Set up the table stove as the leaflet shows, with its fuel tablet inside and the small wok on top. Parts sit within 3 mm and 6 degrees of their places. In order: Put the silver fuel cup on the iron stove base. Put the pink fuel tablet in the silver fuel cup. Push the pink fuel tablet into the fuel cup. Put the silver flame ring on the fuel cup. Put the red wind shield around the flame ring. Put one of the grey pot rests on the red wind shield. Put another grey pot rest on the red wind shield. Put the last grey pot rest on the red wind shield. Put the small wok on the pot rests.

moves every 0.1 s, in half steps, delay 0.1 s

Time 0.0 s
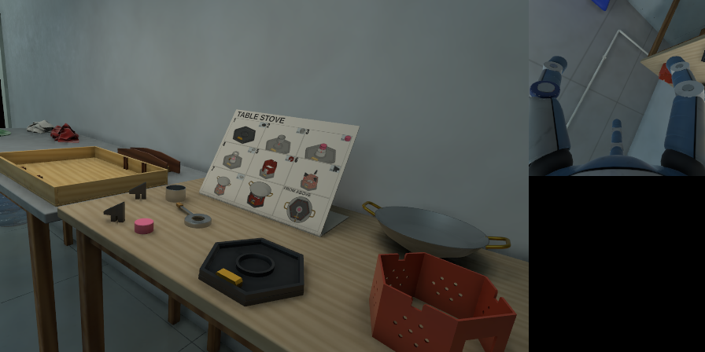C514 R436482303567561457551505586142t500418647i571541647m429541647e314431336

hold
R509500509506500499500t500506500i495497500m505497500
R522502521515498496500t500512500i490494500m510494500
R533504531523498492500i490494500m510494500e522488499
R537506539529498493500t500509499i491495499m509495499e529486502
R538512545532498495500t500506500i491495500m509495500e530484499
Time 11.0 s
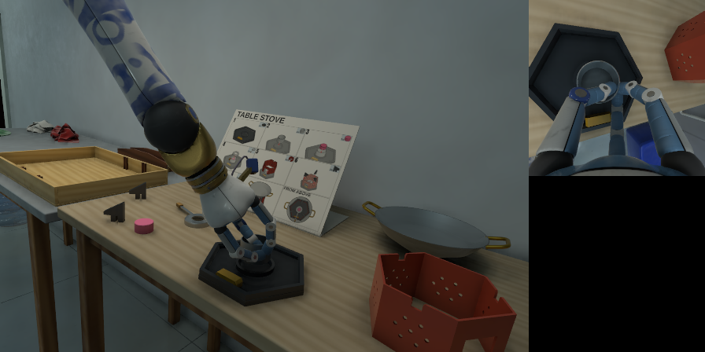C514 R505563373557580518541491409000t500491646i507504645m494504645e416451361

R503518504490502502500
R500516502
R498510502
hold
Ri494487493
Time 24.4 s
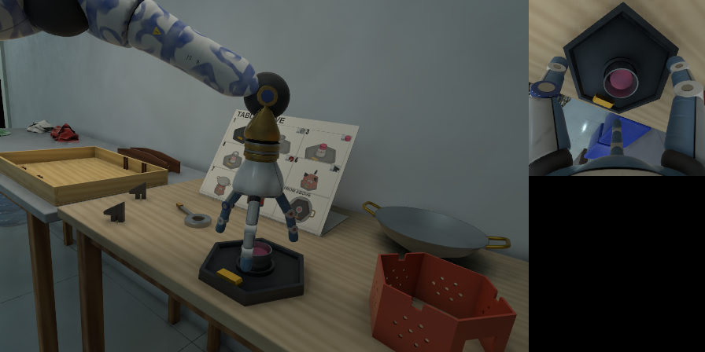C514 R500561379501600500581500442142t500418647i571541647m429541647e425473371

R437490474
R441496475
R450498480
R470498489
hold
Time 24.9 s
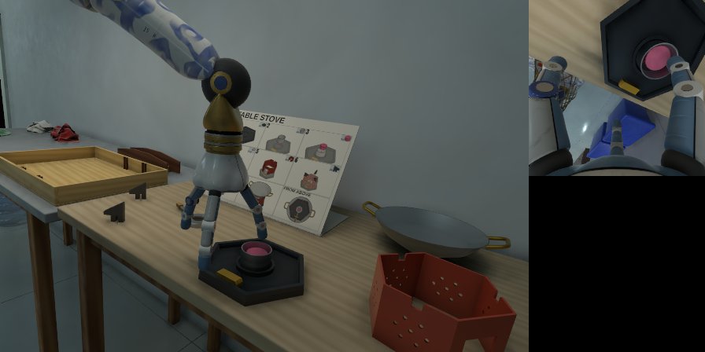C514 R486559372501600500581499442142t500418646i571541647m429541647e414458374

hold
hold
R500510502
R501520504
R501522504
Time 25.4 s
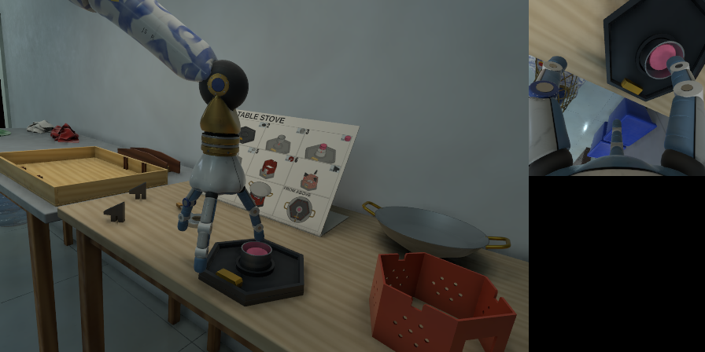C514 R485560373500600500581500442142t500418646i571541647m429541647e414458374

R500522502
R500520500
R500516500
hold
hold
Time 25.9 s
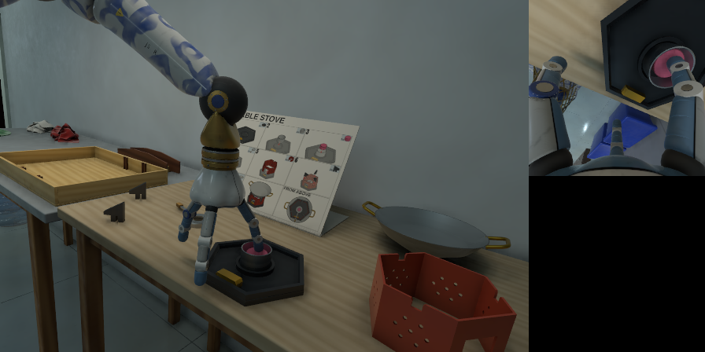C514 R485565373500600500581500442142t500418646i571541647m429541647e415461375

R498502498
R497502494
R497500494i499500500
R499500494
R499500496
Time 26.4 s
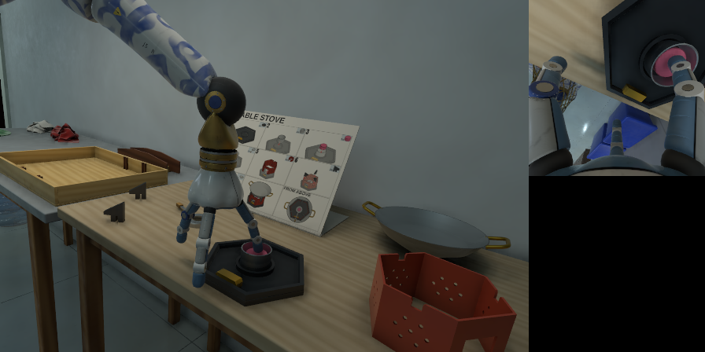C514 R485565372501600500581499442142t500418646i572541646m429541647e415461374

R500498498
R500490500
R500480500i498500500
R500470500i499500500
R500468500
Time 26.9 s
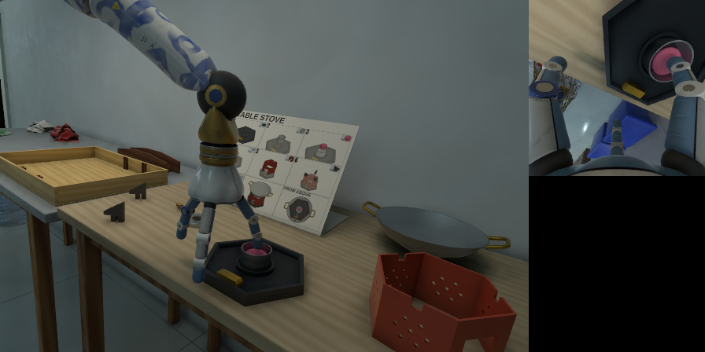C514 R485562372501600500581500442142t500418646i570541647m429541647e415460374

R500478500i501500500
hold
hold
hold
R496482501500502500500t500506500i495497500m505497500
R492466503502504498500t500512500i490494500m510494500
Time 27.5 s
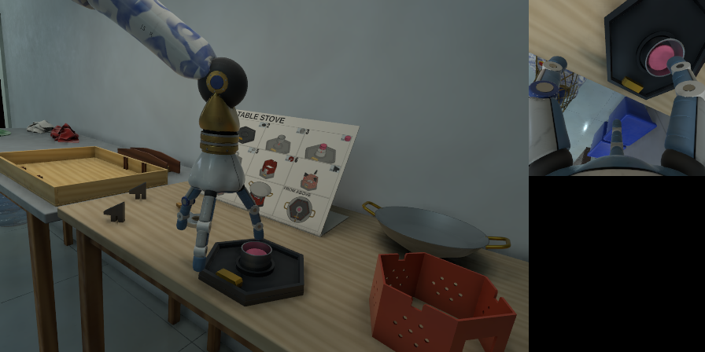C514 R485559372500600500581500442142t500418646i571541646m429541647e413457373

R479472509503510493500t500512500i490494500m510494500
R466486516503514491500t500510500i490494500m509495500
R460494516505518491500t500506500i490494500m509495500
R460496516506518489500t500505500i490494500m509495500
R458496515506518489500t500505500i490494500m509495500
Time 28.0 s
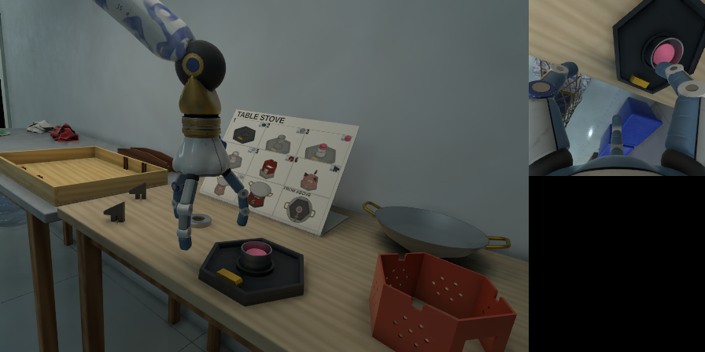C514 R478553375507600503574497433117t500433647i557533647m442533647e405449374

R458496515507518491500t500506500i490494500m509495500
R460498515507518491500t500507500i490494500m509495500
R462498514509520491500t500508500i490494500m509495500
R464498514509520492500t500508500i490494500m510494500
R466498516509518492500t500508500i490494500m510494500
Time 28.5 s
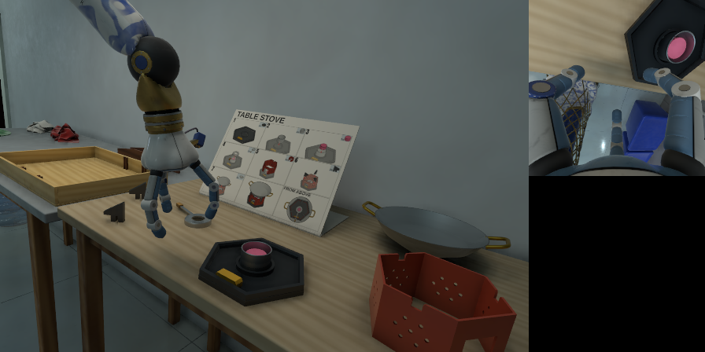C514 R467553379518598508561495421089t500443647i542524647m455526647e393440374

R469498519509518494500t500508500i489494500m510494500
R471498521510520496500t500509500i489494500m511494500
R477498520510520498500t500512500i489494500m511494500
R479498522510520498500t500512500i490494500m511493500
R482500525510520498500t500512500i495497500m507496500
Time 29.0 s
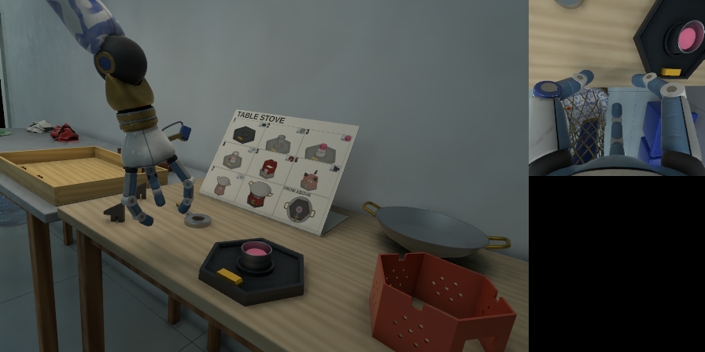C514 R459552384524596512545500411057t500456647i527516647m470517647e385436372

R484502527510520500500t500512500i496498500m506497500
R488502528509520503500t500513500m504498500
R491500530509520503500t500502499i495497498m506497498
R493502533509520505500t500504498i491495496m510494496
R495502533507520507500t500501500i499500500m501499500
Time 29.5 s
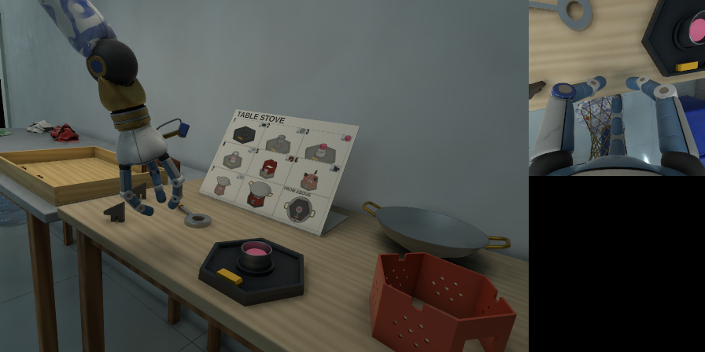C514 R455552392526595516526509404033t500474647i520512647m480512647e381436374

R500502536505520507500t500506499i498499499m502498499
R500502540505518507500t500507498i496497498m504498498
R503502542504518510500t500502501i503502501m497502501
R507502541502520510500
R509504545500518510500
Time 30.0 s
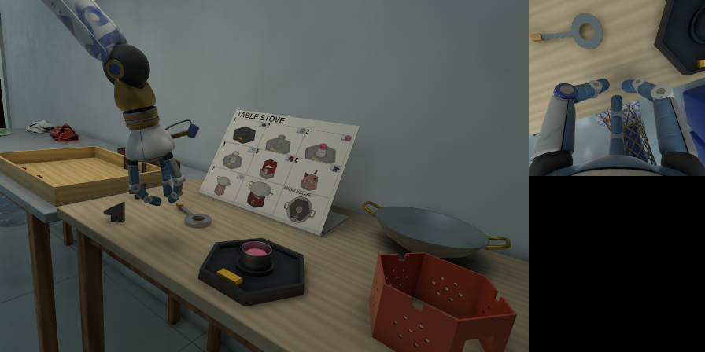C514 R455553402522596516507515401020t500479645i514508644m486508644e380441382

R513504546500518512500
R514504548498518512500
R514504548496518513500
R514504548496518513500
R514506548496516513500
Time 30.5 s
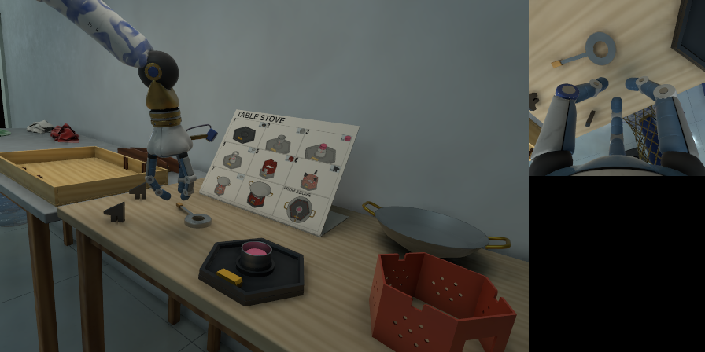C514 R458554415513599510487512402029t500477647i519512646m480511647e381452393

R514506548494516511500
R512506547493516509500
R509508543495514509500
R508512539495512509500
R507522529497510507500
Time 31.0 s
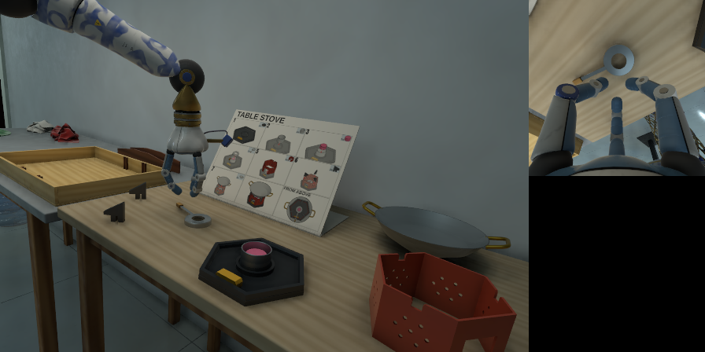C514 R461556428503600502471503404029t500477647i519512646m480511647e387465400

R503530520498508502500
R502530510e504528512
R501526504500500500500
R500514502
hold
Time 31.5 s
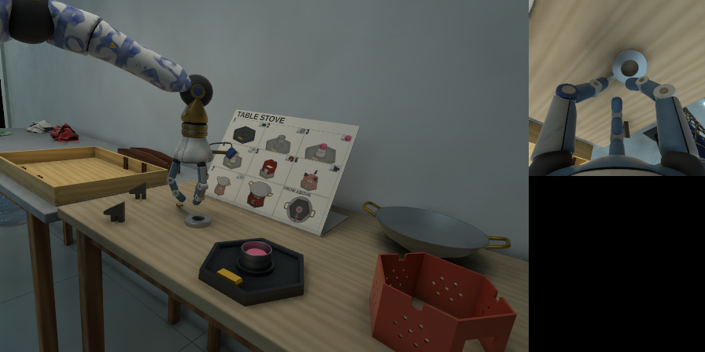C514 R462563433500600499466500406029t500477647i519512646m480511647e391474403

hold
R503516504500510500500
R507532507500520500500
R507536505502518500500
R505536503502510500500
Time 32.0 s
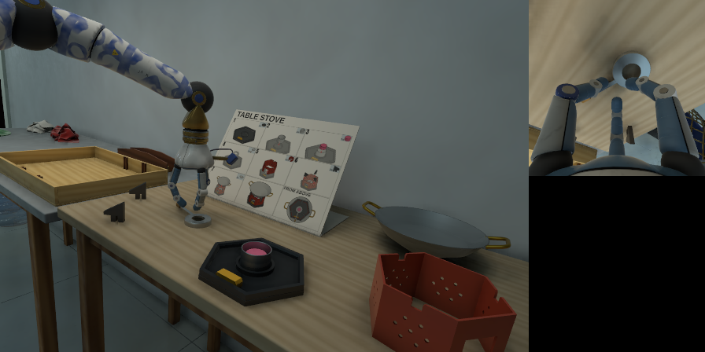C514 R462567434500600499459499409029t500477647i519512646m480511647e392478403

R502530500500504500500
R500522500
R500510500
Rt500499500
hold
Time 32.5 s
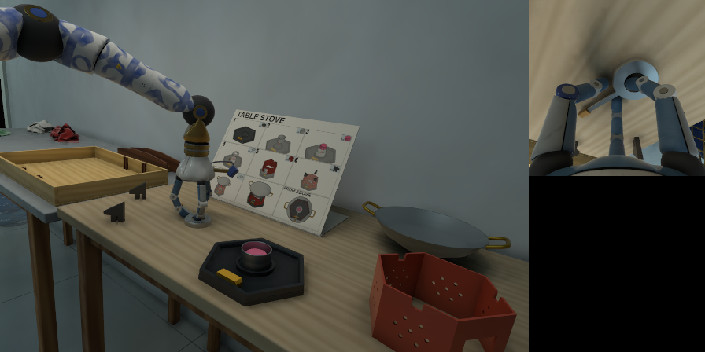C514 R463574434500600500454500411029t500478647i519512646m480511647e394482404

hold
Rt500505500i497497500m504498500
hold
Ri496497500
Rt500505500i496498500m504498500
Rt500505500i496498500m504498500
Rt500501500i500501500m504497500
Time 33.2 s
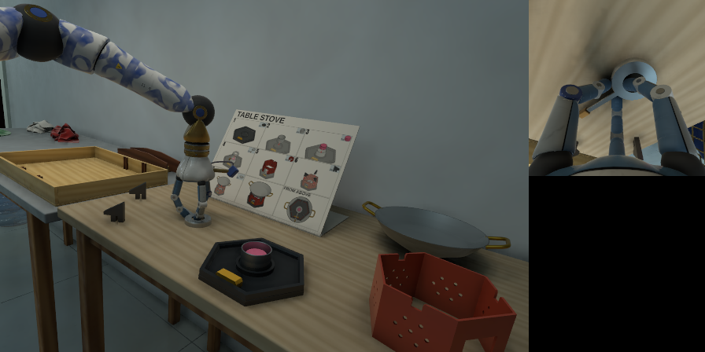C514 R463574434500600500454500411021t500482647i516509647m484510646e394482404

Rt500502498i497498498m503498498
Rt500505497i492495496m506496496
Rt500509496i488493494m510495495
Ri488493494
Rt500507497i489494495
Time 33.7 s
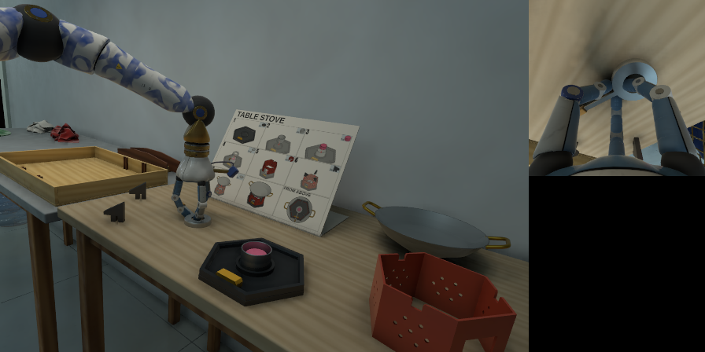C514 R463574434500600500454500411017t500485646i515509646m486507646e394482404

hold
hold
R498466498i489493495m509497496
R494434491500496500500
R483432458504486497500i488493494m509499496
R470450428505474495500
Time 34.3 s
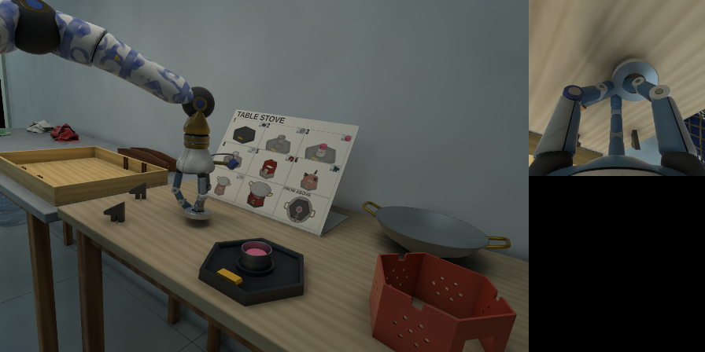C514 R463567433500600500456500410014t500487645i516508646m487506645e392477403

R457466410503466493500
R452480404501464492500i489494494e452418467
R450486405501464492500e459424460
R451488409501464492500
R454488416499464492500
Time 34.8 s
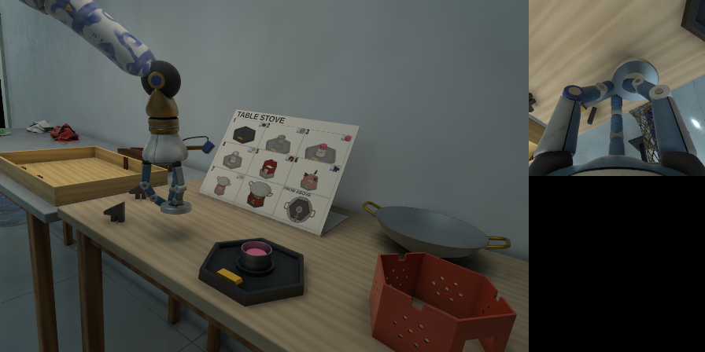C514 R452558410507600506484507401014t500487645i516508646m488507645e380453394

R459488423497464492500t500504498i488493494m509500496
R467488432497462492500
R474490439497462492500
R484490448495464495500
R491490455493464495500
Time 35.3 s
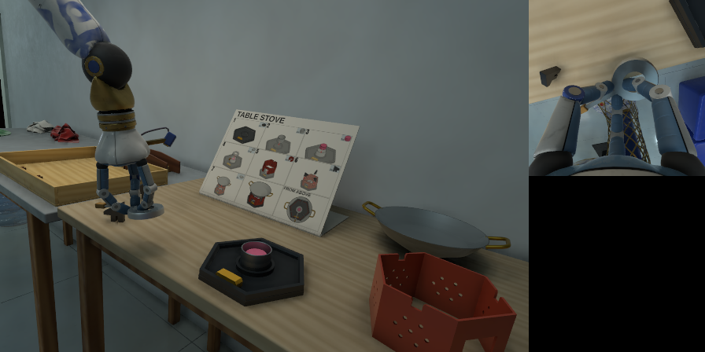C514 R442555390513599509520507402014t500487645i516508646m488507645e376436378

R498492462493464495500
R507492467493464495500
R518492473491464497500i487494494m507500497
R525494478491464497500
R534494482492464499500
